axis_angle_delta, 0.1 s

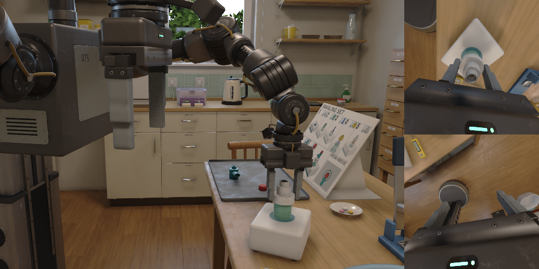R 389 -417 360, 0 0 -100, 0 -100 0, 110. L 594 -12 127, -1 0 -100, 96 28 0, 52. Base. Camera 525 -812 442, -16 96 -21, 99 16 1

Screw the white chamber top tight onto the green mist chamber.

right position: 0.0 0.0 0.0
left position: 0.0 0.0 0.0; rotation: 0.00 0.00 -1.00 28.3; gripper: 5.1
base: 0.0 0.0 0.0
